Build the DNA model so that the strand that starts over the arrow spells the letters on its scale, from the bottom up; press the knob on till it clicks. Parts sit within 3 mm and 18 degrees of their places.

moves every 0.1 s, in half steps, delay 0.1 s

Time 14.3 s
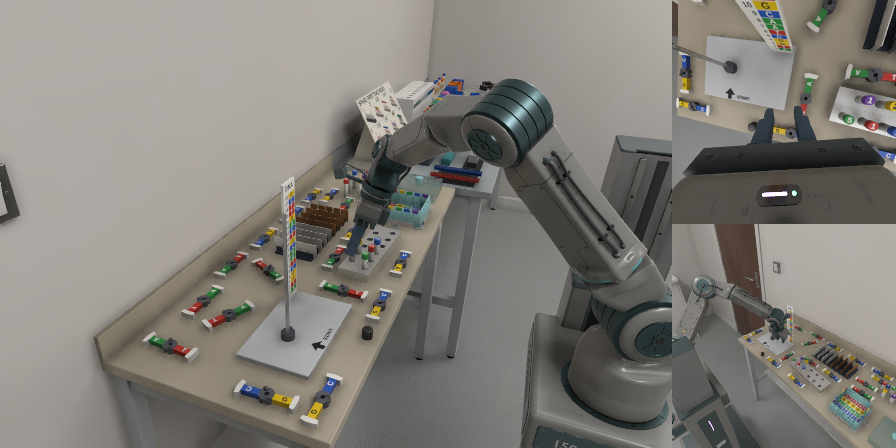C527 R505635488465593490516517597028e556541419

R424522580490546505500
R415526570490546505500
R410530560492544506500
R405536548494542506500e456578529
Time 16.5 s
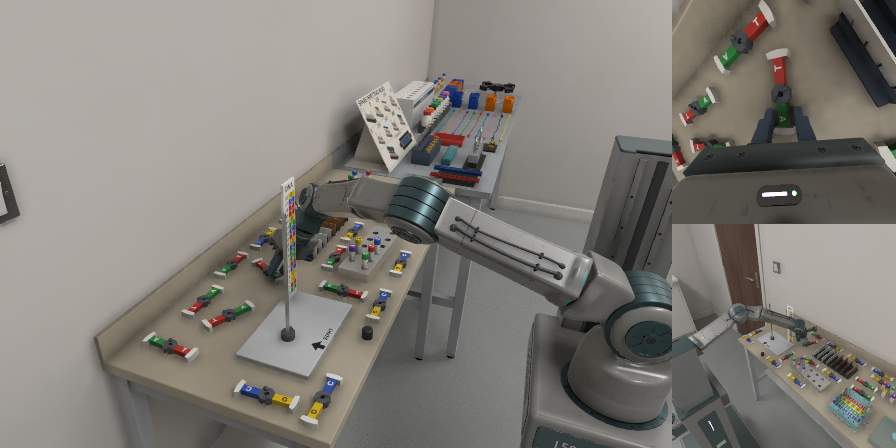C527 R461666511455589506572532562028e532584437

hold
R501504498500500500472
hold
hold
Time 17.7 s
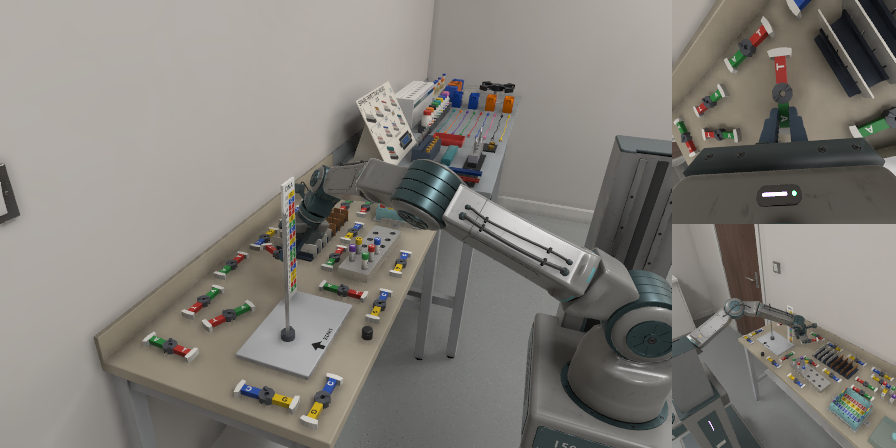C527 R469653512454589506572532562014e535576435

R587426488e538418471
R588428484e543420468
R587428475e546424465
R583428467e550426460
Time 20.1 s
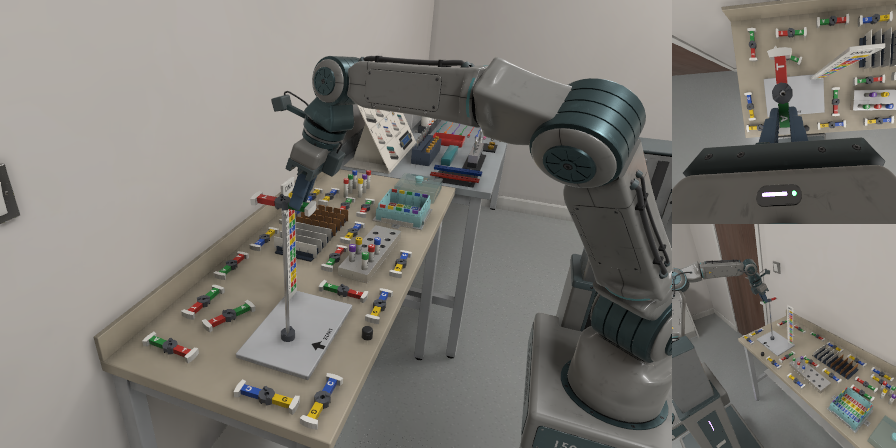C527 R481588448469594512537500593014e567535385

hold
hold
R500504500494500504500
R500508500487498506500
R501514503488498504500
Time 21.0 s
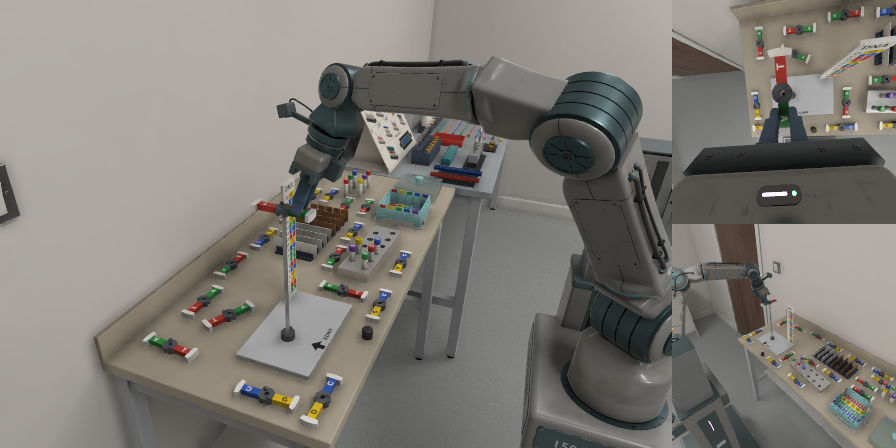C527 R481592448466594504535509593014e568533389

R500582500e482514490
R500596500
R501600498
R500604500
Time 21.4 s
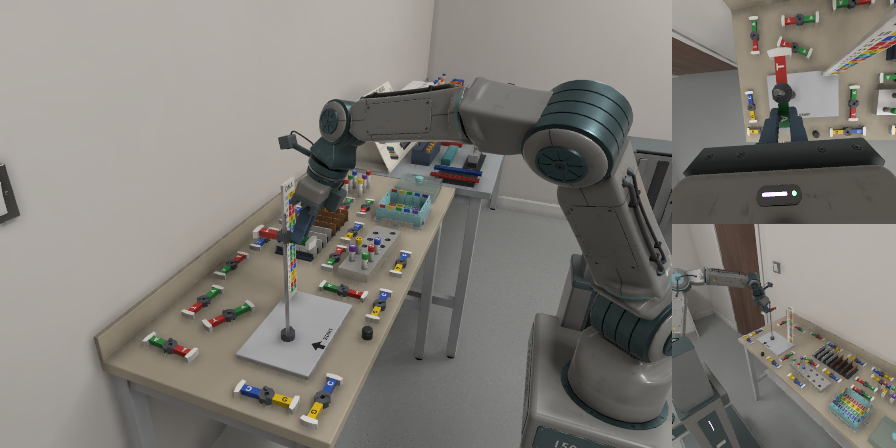C527 R481608448466594504535509593014e565536387

R500604500
R500604500e464530500
R500602500e461532502
R500602500e459534507
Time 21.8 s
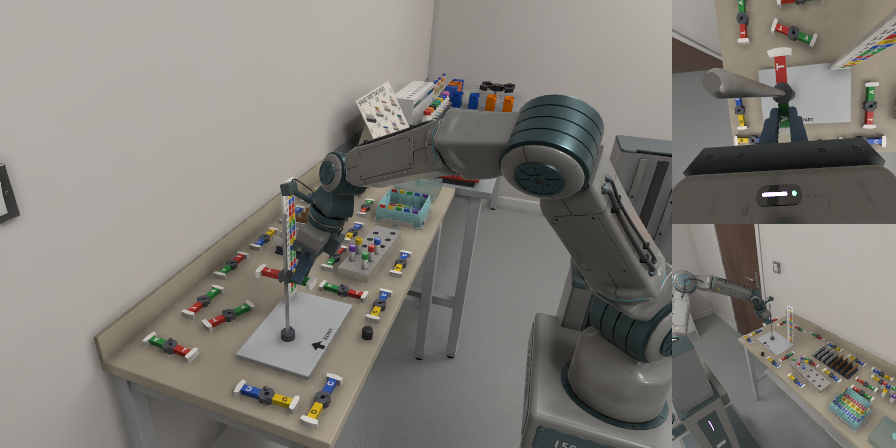C527 R481630448466594504536509593014e558541388

R500600500
R500594500
R500580500
R500556500
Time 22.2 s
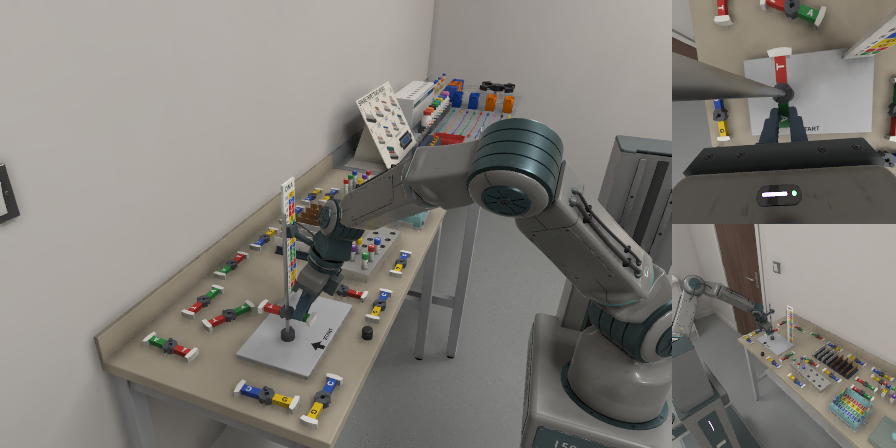C527 R481651448466594504536509593014e550548390

R500532500
R500512500
hold
R500500500
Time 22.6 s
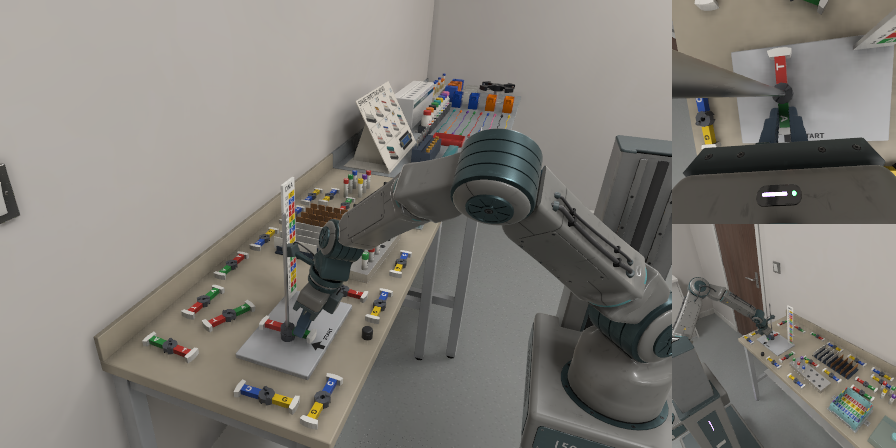C527 R481660448466594504536509593014e546551392

hold
R500500500500500500514
hold
hold
hold
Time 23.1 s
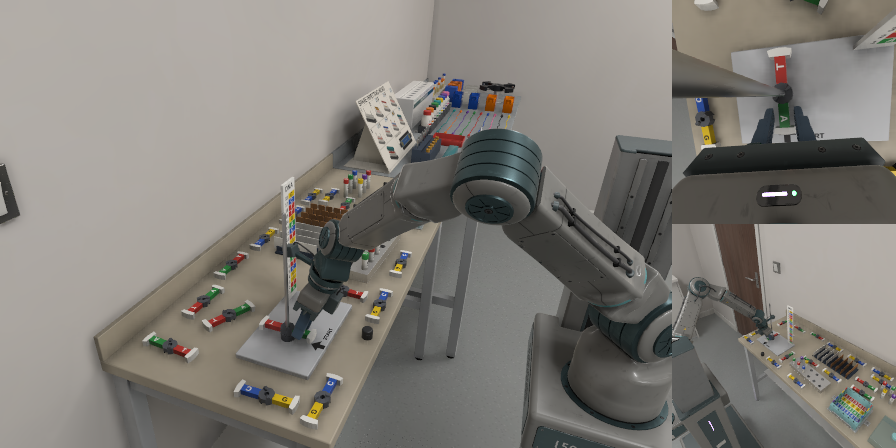C527 R481660448466594504536509593028e547551392

R501498498
R505486498
R513472500
R521462512
R529464527e520478503
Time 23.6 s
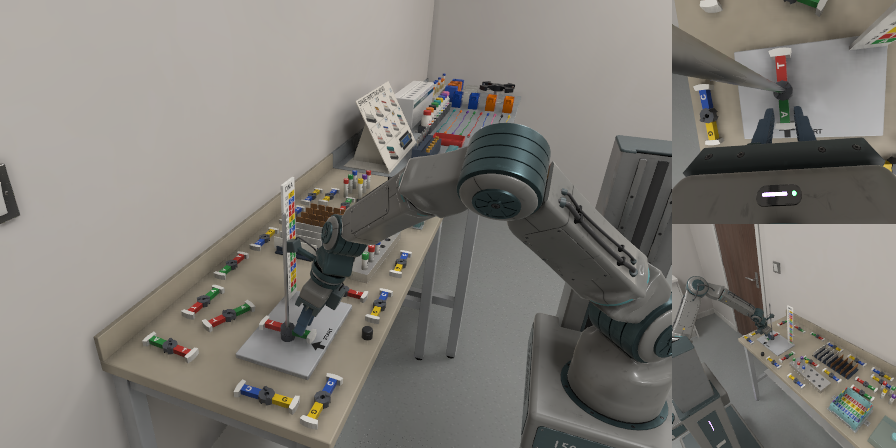C527 R483656448466594504536509593028e548549392

R541474552503500499500
R552486577505502498500
R557496593505504498500
R555502597505502498500
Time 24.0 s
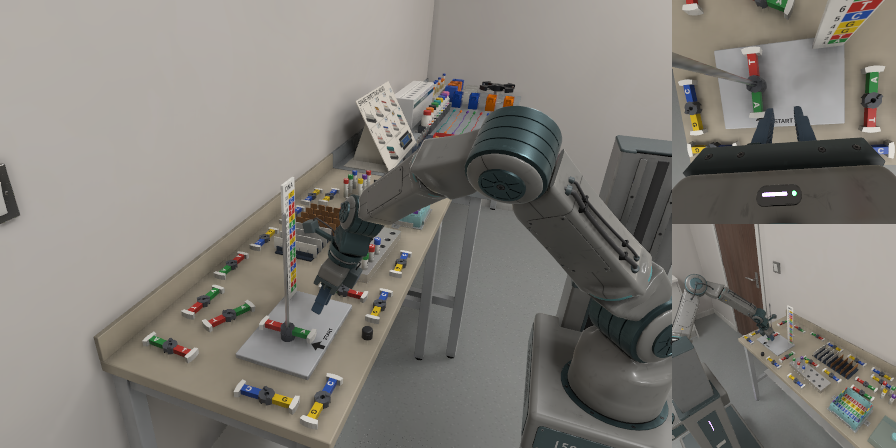C527 R492651460467594507537507593028e552545396

R554506597505502498500
R552510594505502498500e489510551
R551516592507502498500e485516550
R547522586507502498500
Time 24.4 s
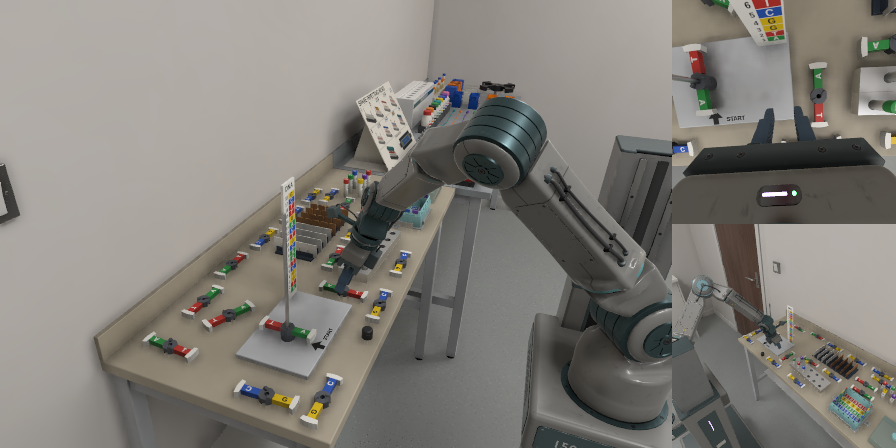C527 R504653480468594510538503593028e551545407

R534524562
R519522536
R508514513500502500500
hold
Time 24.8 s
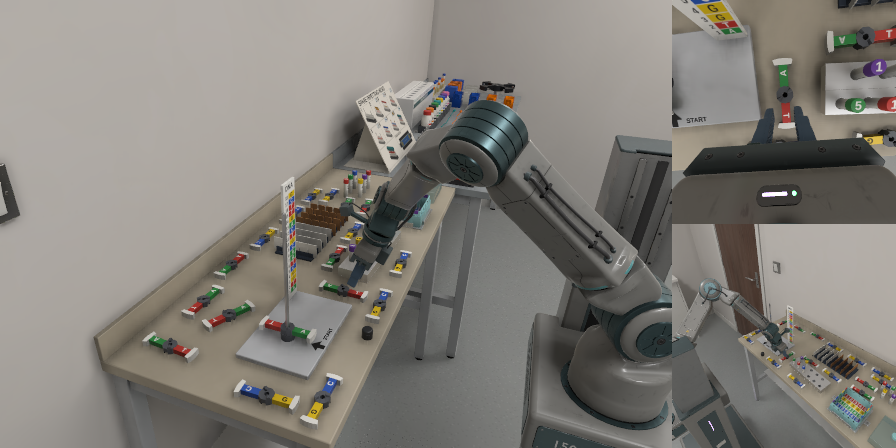C527 R510658491469594513539501592028e549548417

hold
hold
R500510500
R500524500
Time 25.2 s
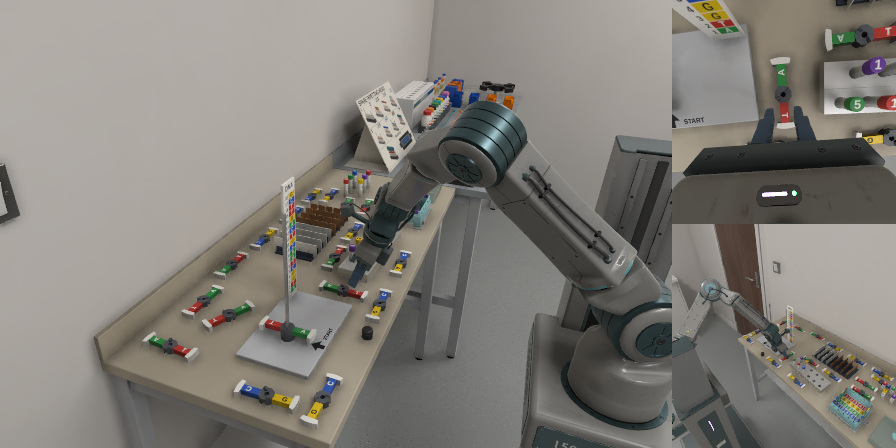C527 R510658492469594513539501592028e548549417

R500538500
R501544498
R502534501
R500520500
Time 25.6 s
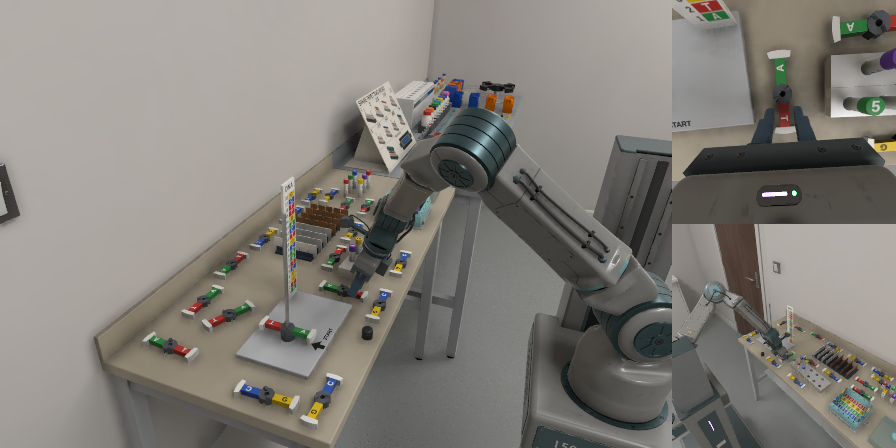C527 R510666491469594513539501592028e546552420

R500508500
hold
hold
R500500500500500500472
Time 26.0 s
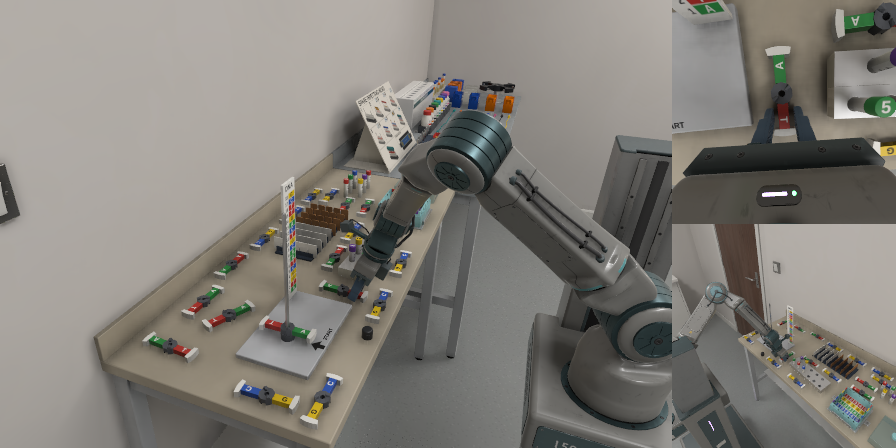C527 R511668491469594513539501592028e545553421

hold
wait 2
R500496500
R500484500
R500464500
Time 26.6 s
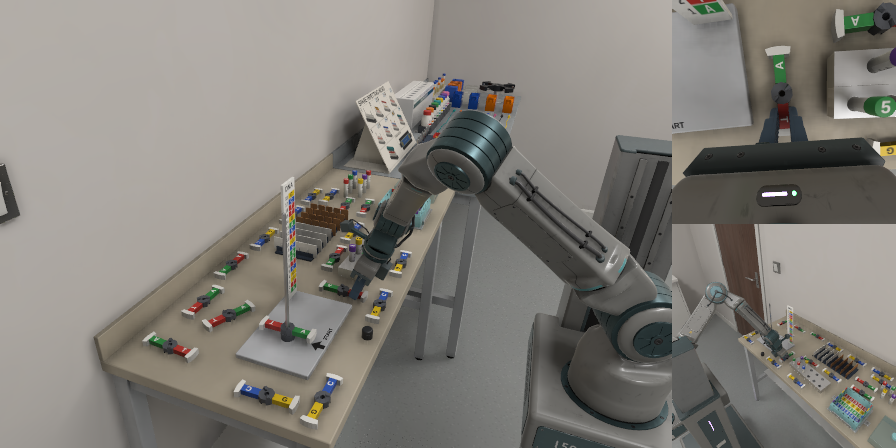C527 R511667491469594513539501592014e545553421

R499436497500492500500
R498410495500484500500e532460475
R496396492500476500500e538456475
R494392487500468500500
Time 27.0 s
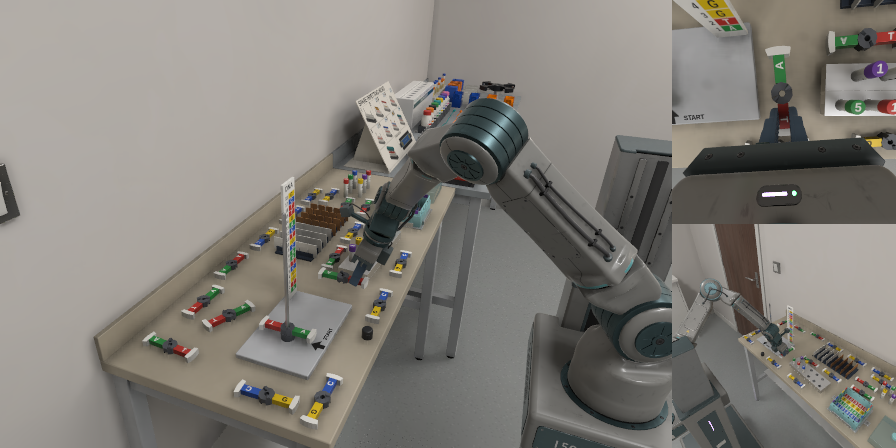C527 R510655491468594511534501594014e550547417

R490392486500464500500
R487392483500464500500
R484394478500464500500
R484396473500462500500
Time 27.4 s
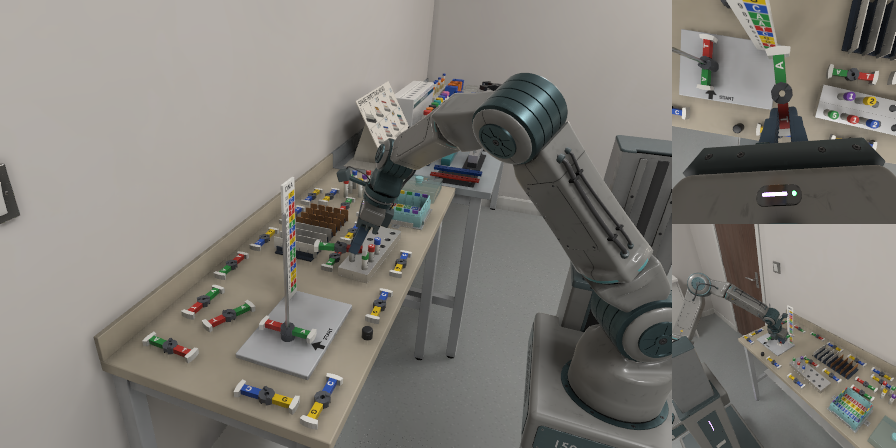C527 R508632488466594503510500599014e560538414

R481398470500464500500e530480491
R476400464500466500500
R470404458500472500500
R469406455500480500500
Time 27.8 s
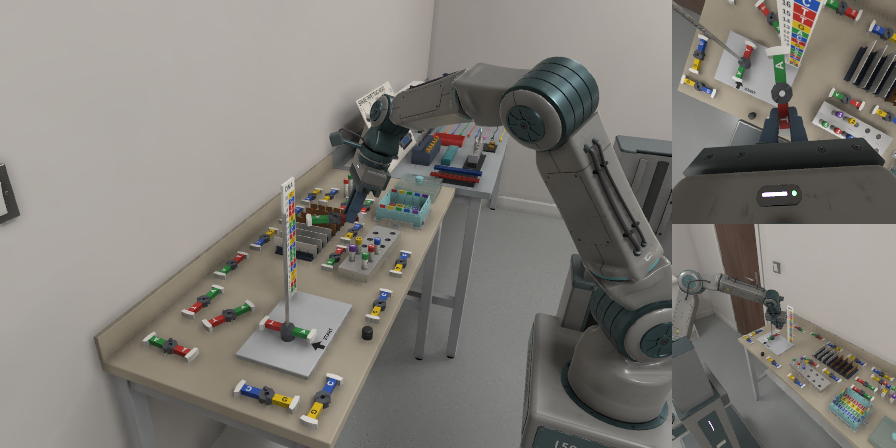C527 R504610482466594494484500599014e567532412

R463412449
R456420443
R449434434
R445450426
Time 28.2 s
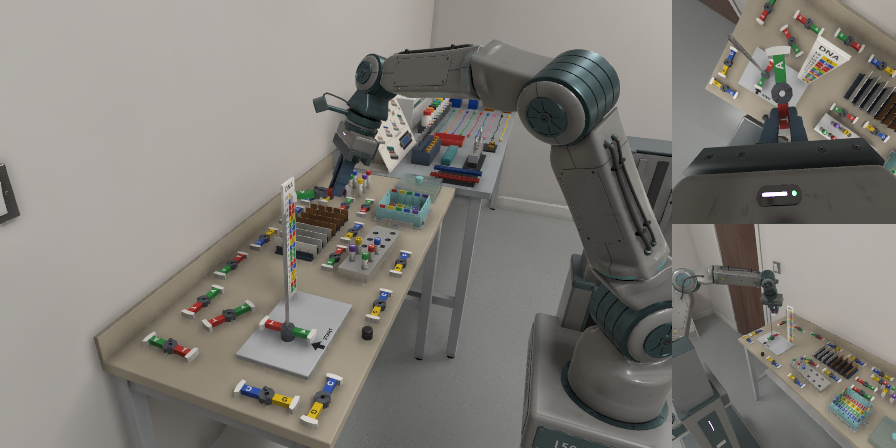C527 R496592472467594492475500597014e571530409

R440480422e484508467
R444506424e479512468
R459524446e485510476
R480526472
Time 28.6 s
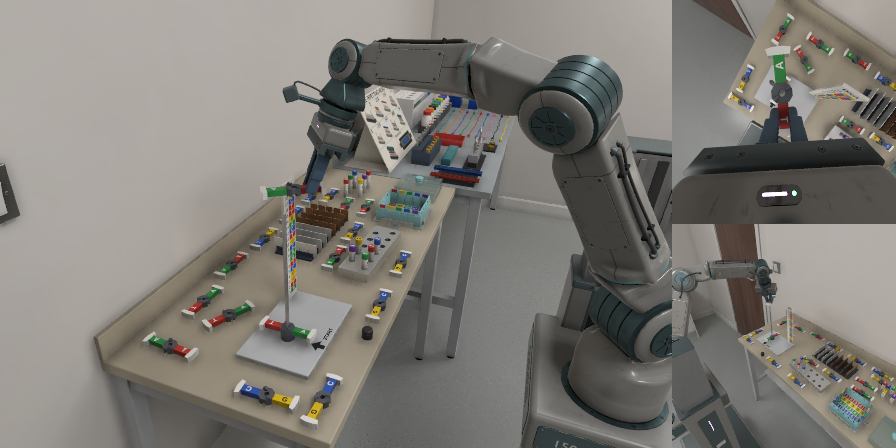C527 R484586456467594491475500597014e569531403

R494518492
hold
R500500500
hold
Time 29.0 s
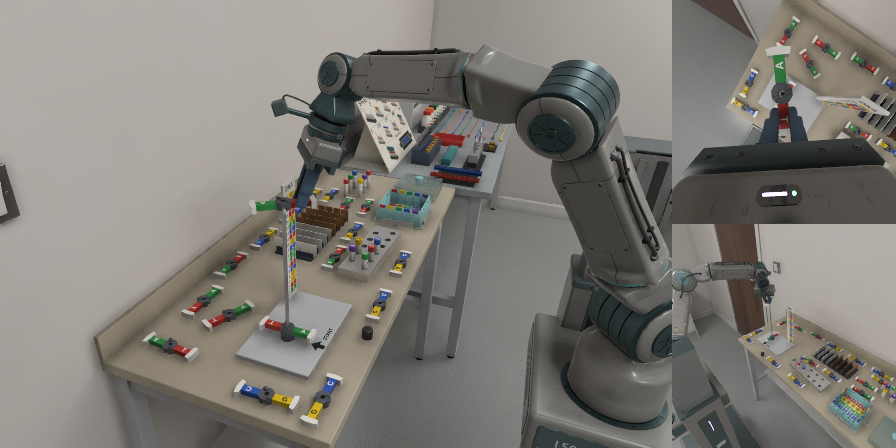C527 R481590452467594491475500597014e568532401

hold
hold
hold
R501500503
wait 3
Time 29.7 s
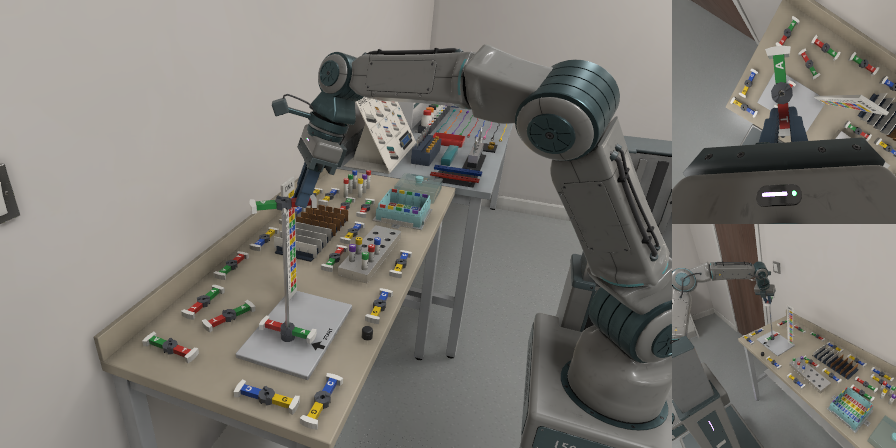C527 R481590453467594491475500597014e567532401

R501508498
R501518498
R500522500
R500524500
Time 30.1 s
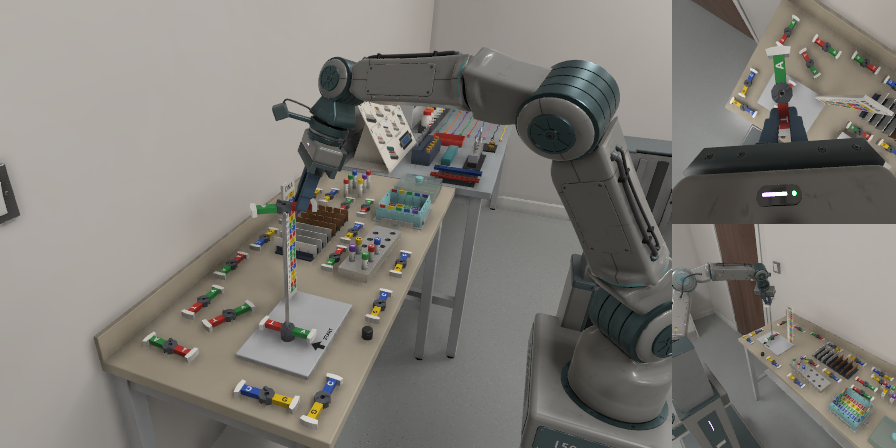C527 R481592452467594491475500597014e567532401

R500544500
R499568502
R499588502
R502598501e474518495
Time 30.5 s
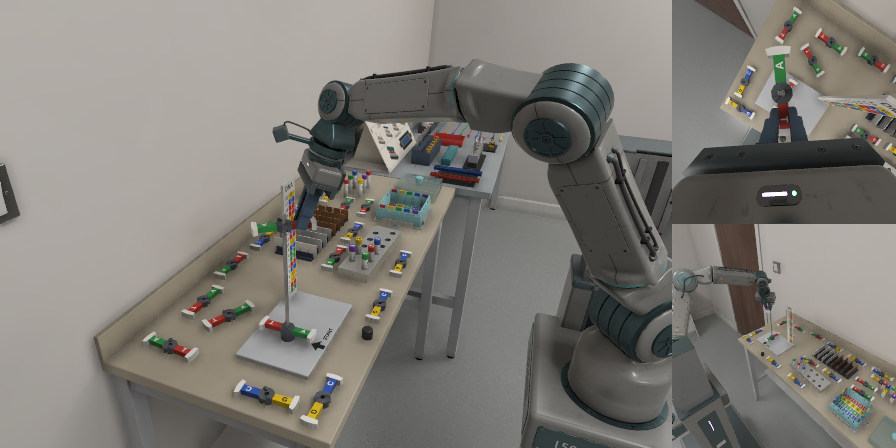C527 R481603452467594491475500597014e566533400

R502604501e468522495
R500602500e466524499
R502602501e465526505
R501604503e463528509
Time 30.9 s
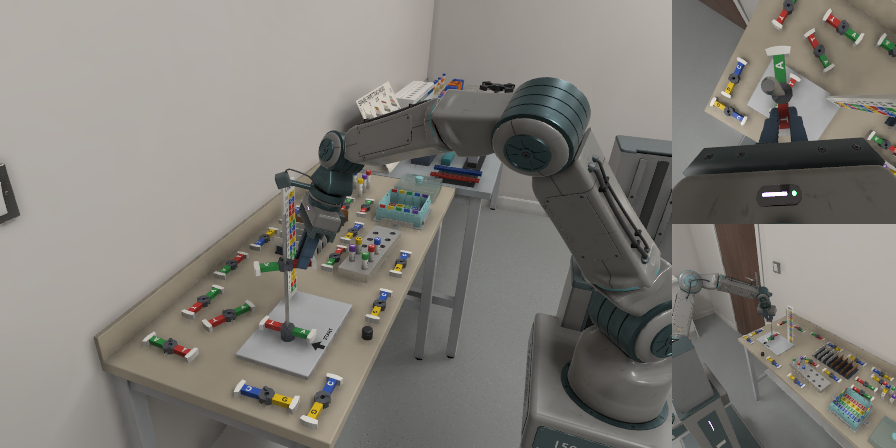C527 R481625452467594491475500597014e560537400

R501602503e463532510
R501600503e462534512
R501594503e462534512
R502582501e466532512
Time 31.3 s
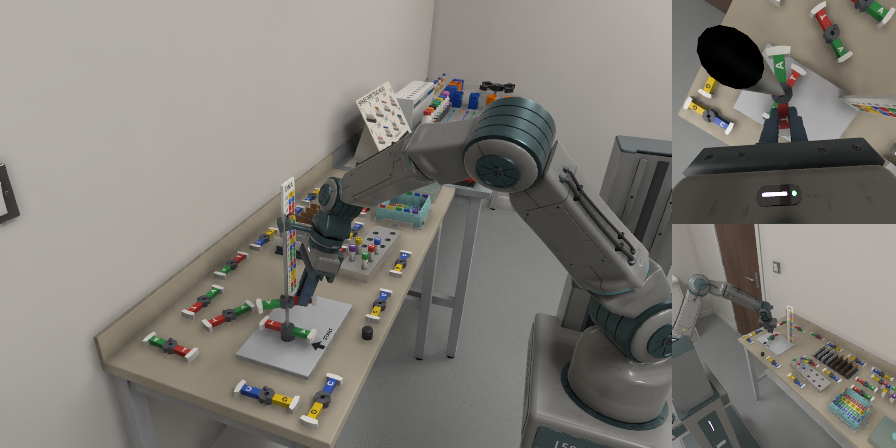C527 R482647452467594491475500597014e552544402

R502558501e476526509
R501532503
R501512503
hold
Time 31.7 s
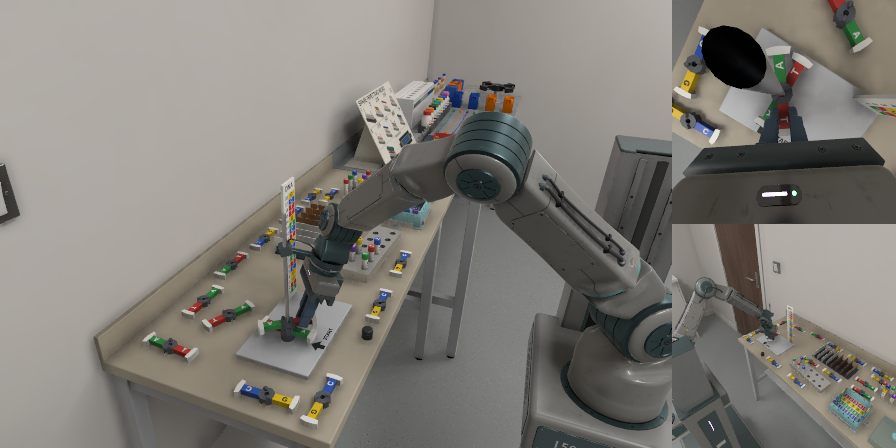C527 R482658452467594491475500597014e547549404

hold
R500500500500500500500
hold
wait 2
R500500500500500500514
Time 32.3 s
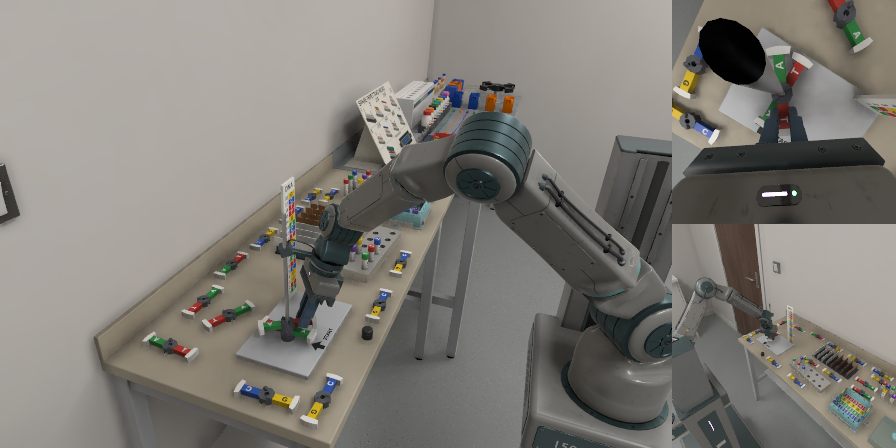C527 R482658452467594491475500597014e547549405

hold
hold
hold
R502492501
R507478504501502498500
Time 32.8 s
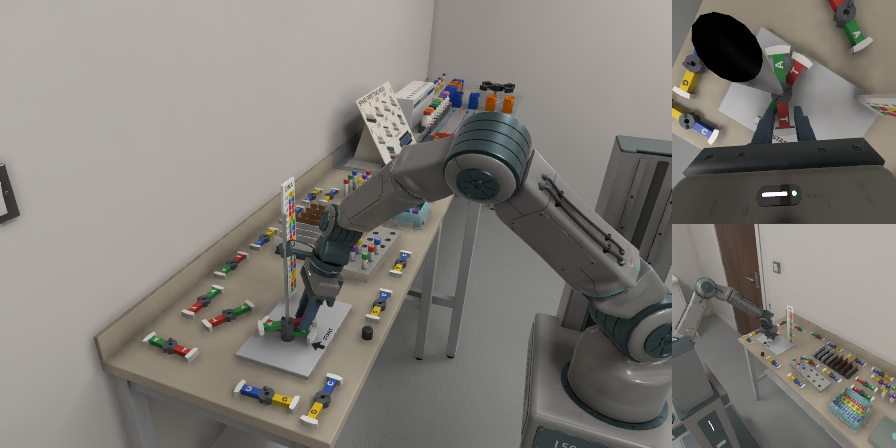C527 R482658452467594491475500597028e547549405

R511466499
R511460487500504500500
R504462463500510500500
R493464434500520500500
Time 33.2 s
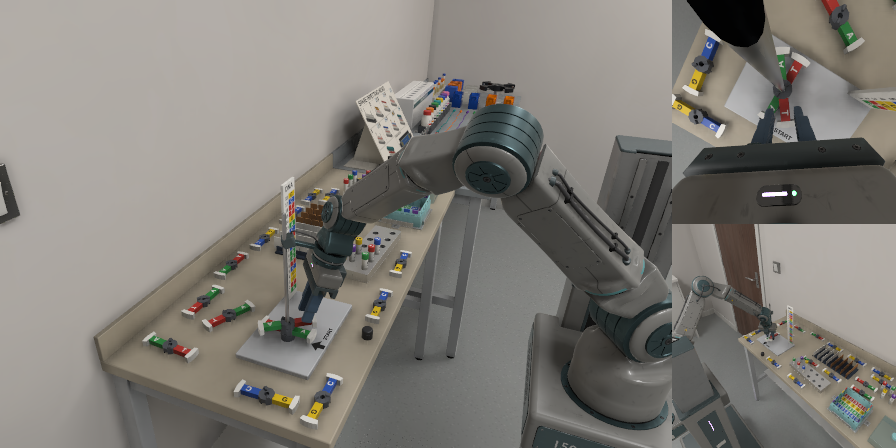C527 R483652452467594492477500597028e550546403

R485474408500530500500
R481484396500538500500e526496407
R479492395500540500500e519510401
R479504395500540500500e515522400
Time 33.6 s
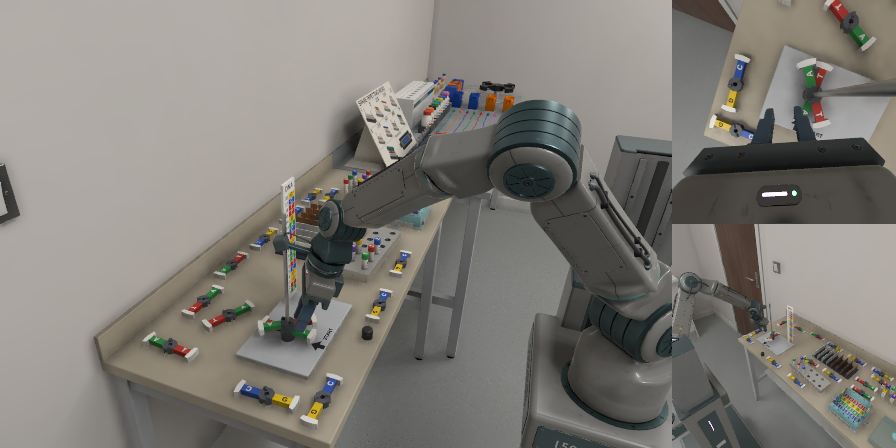C527 R481646435466594499497500600028e556542388

R481520402500538500500
R482540416500536500500
R486552436500530500500
R493550466500518500500
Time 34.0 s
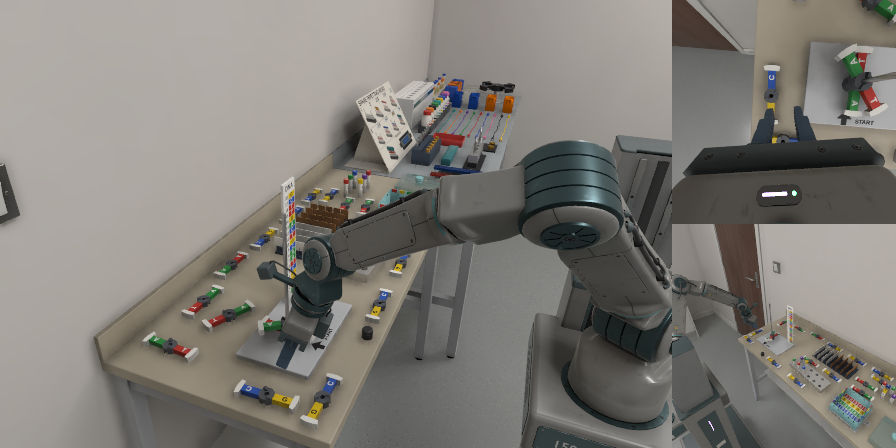C527 R477650415468594508524500597028e558549368

R498536489500508500500
R500518500498504499500
hold
R500500500
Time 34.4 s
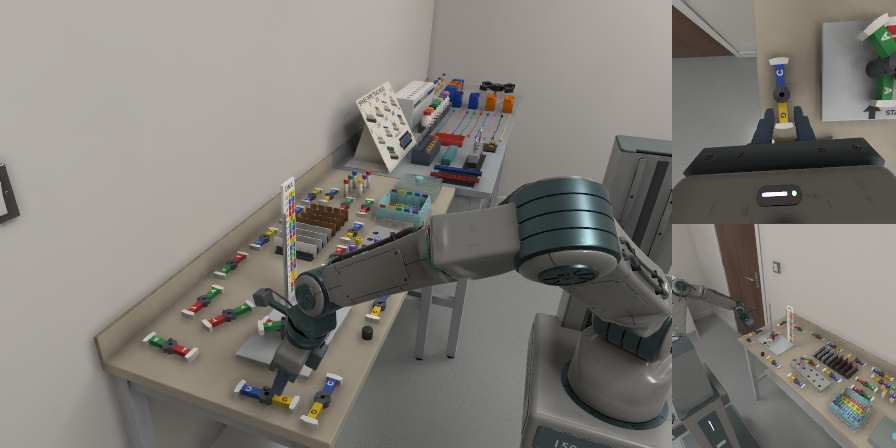C527 R476658410469594511533500594028e556554363

hold
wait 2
R501498498
hold
hold
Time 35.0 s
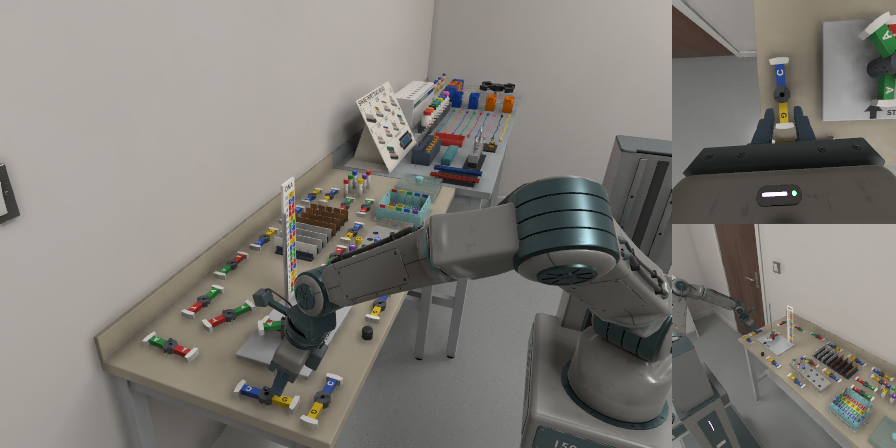C527 R476658410469594511533500594028e556554363

hold
R500512500
R500524500
R500538500
R501544498e484522499
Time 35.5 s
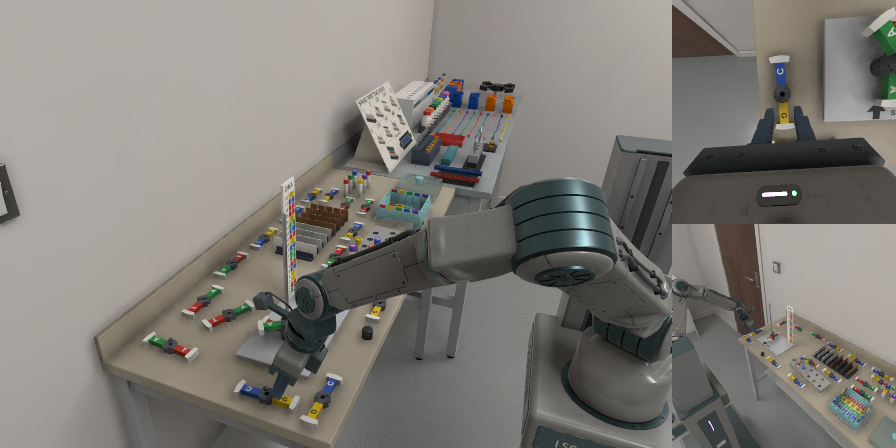C527 R475660410469594511533500594028e555555364

R501536498
R501522498500500500472
hold
hold
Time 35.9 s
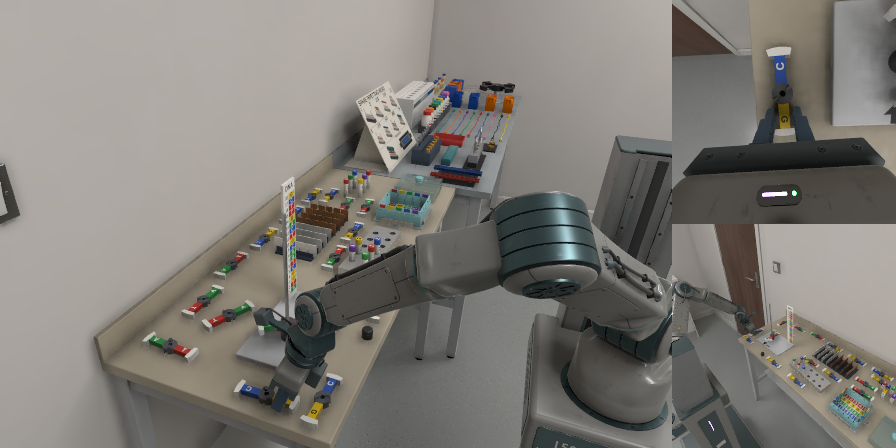C527 R475667410469594511533500594014e552559364

hold
R500500500
R500486500
R501466503
R509440510500492500500
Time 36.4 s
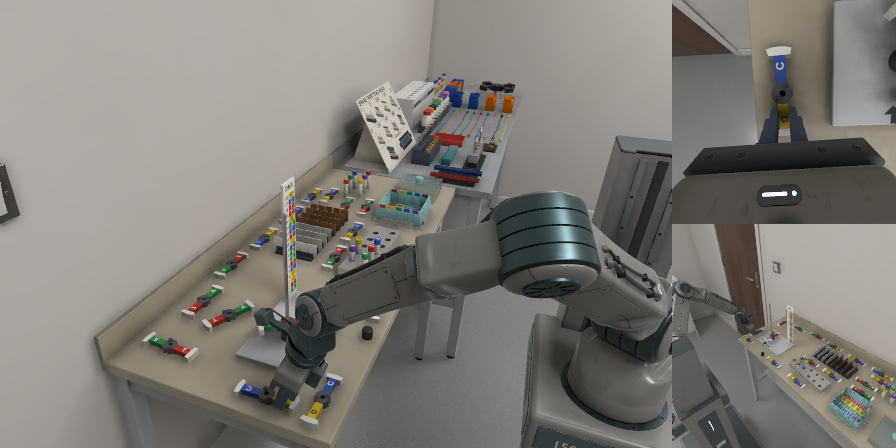C527 R476666410469594511533500594014e552558364

R519420519500484500500
R524406529500472500500
R526400534500464500500e546430552
R524400540500458500500e546434558
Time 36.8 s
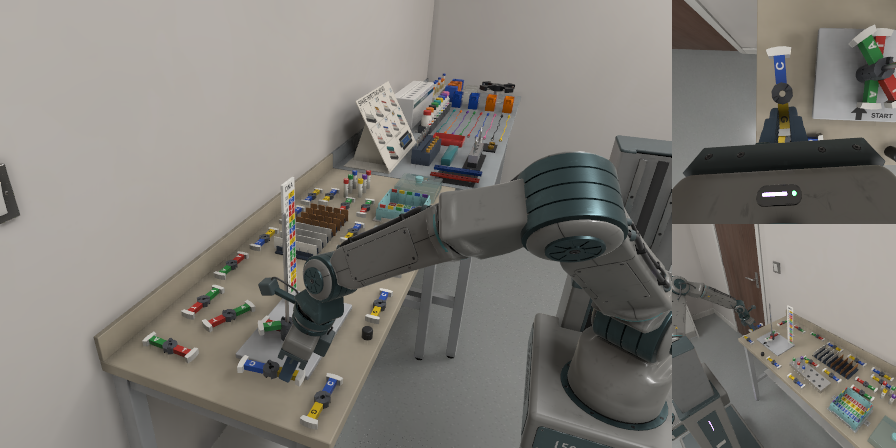C527 R479651413468594507522500598014e560547369

R524400542500456500500e544440564
R520402547500454500500e541450567
R517402548500452500500e535460565
R514404551500452500500e525470562
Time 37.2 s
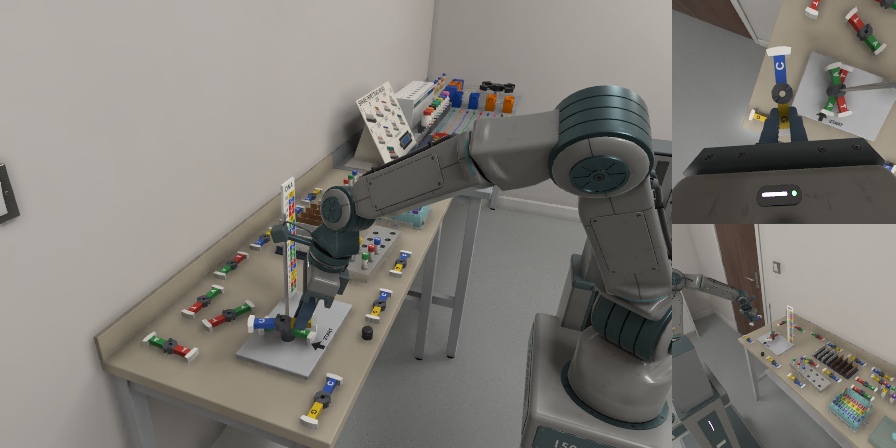C527 R484630422467594496490500600014e569534382

R512406553500452500500e516478558
R506408557500452500500e503490554
R500410561500452500500e487500550
R494414566500454500500
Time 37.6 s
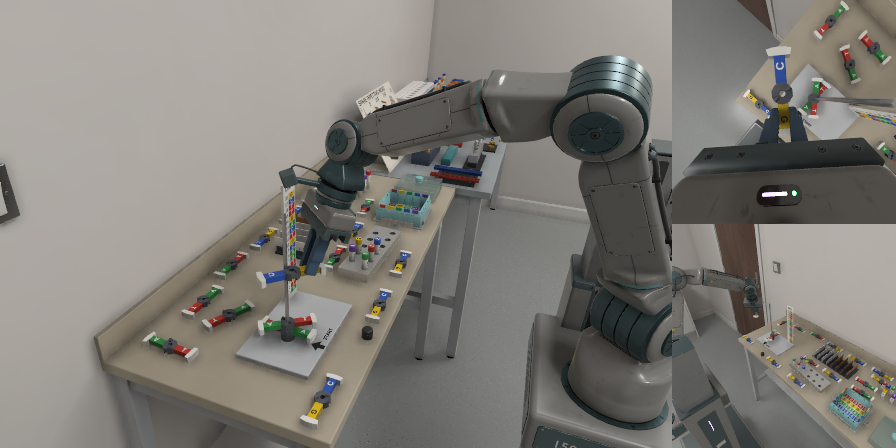C527 R486610433470594485456500590014e573529394

R487420569500458500500
R475432574498462499500
R466446573498466499500
R470474557500478500500
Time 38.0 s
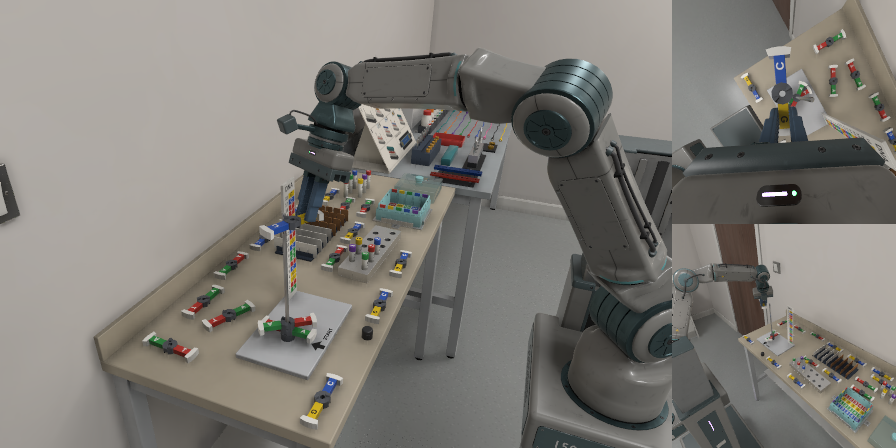C527 R483592447476594476430500571014e565533406

R478498535499490502500
R487506513
hold
hold
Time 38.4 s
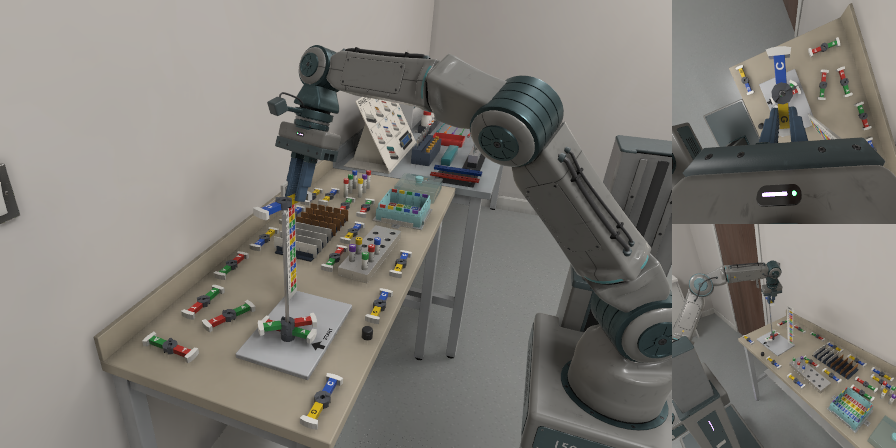C527 R479590456478594473423501563014e557540415

hold
R500500500
hold
R502508501
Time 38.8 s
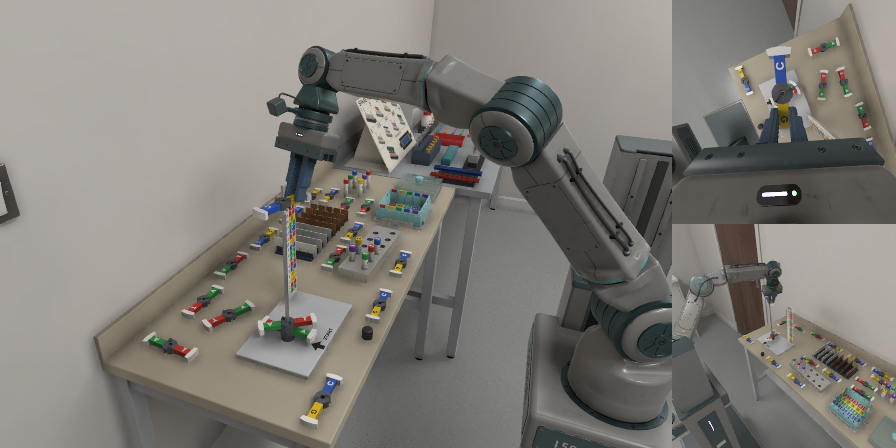C527 R478590456478594473423500564014e557540415

R502518501
R500526500501498498500
R500534500
R500558500
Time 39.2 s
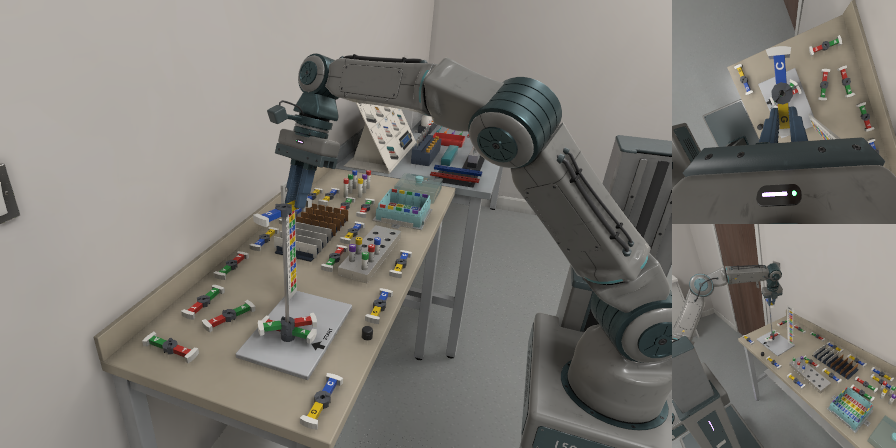C527 R479593456479594473422501563014e557540414

R499584502e488510485
R499602502e481516487
R499610502e479518493
R499610502e478522497
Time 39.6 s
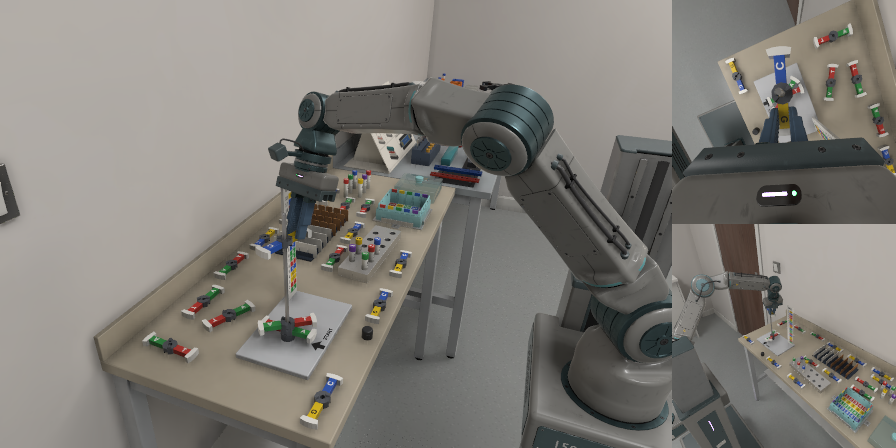C527 R479612456479594473422501563014e554542412

R499610502e473526499
R499610502e472530501
R499610502e469534504
R499604502e470536507
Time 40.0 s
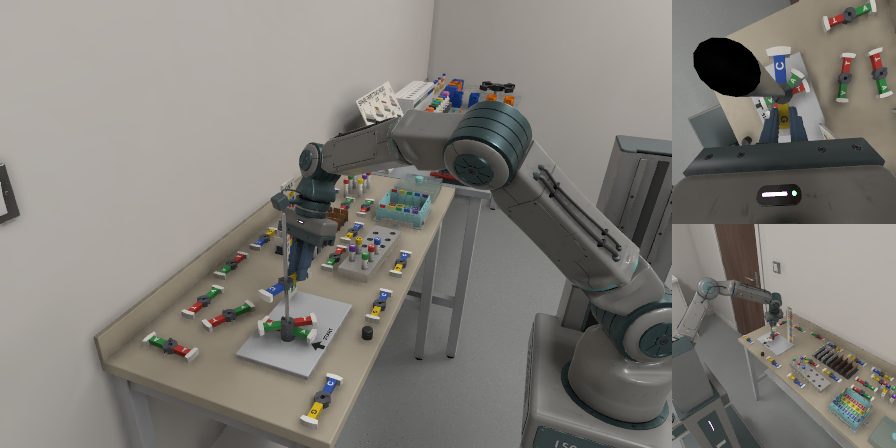C527 R479635456479594473422501563014e549547413

R499592502e472534507
R501566503e481526506
R501540503e489516502
R501516503
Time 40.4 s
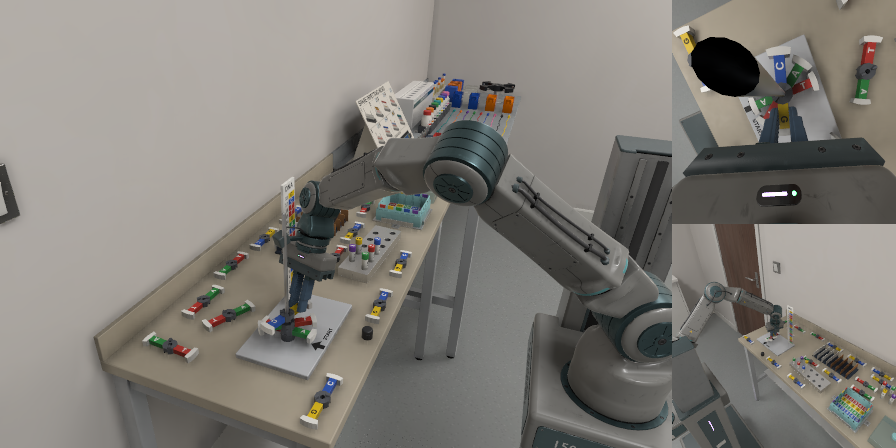C527 R479653456479594473422501563014e543555414

hold
hold
R500500500500500500500
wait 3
R500500500500500500514
hold
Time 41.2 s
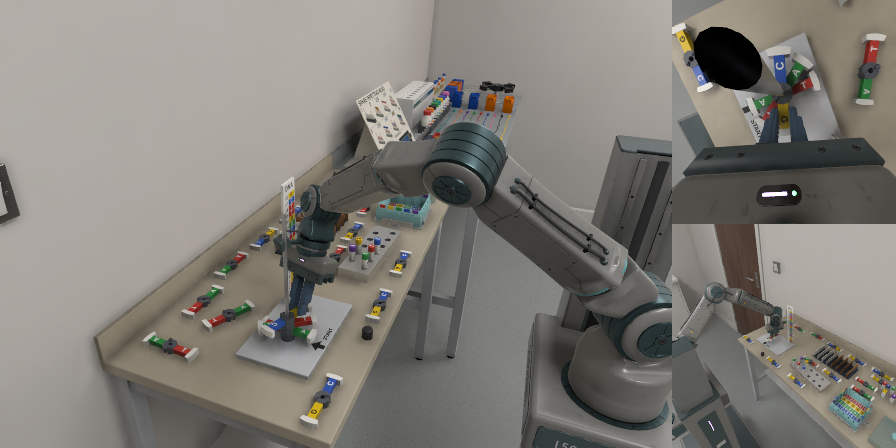C527 R479654456479594473422501563014e542555415

hold
hold
R502492501
R504478506502502501500
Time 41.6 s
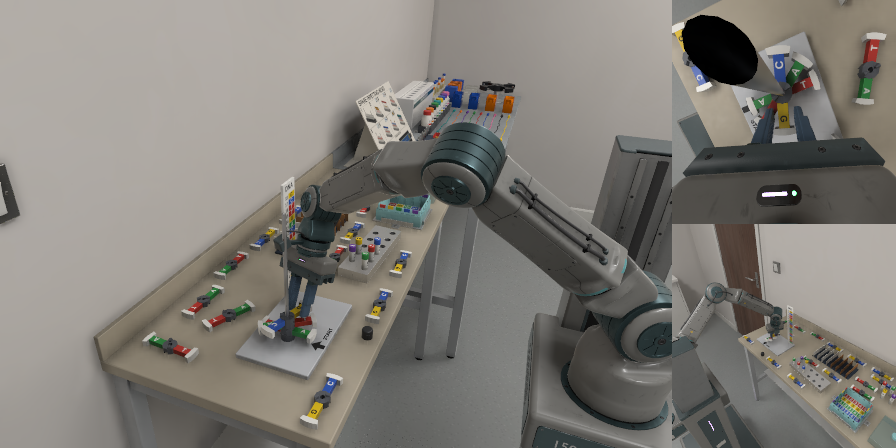C527 R479654456479594473422501563028e542556415

R513466506502500501500
R529462502500496500500
R545466486500490500500
R566472457500480500500
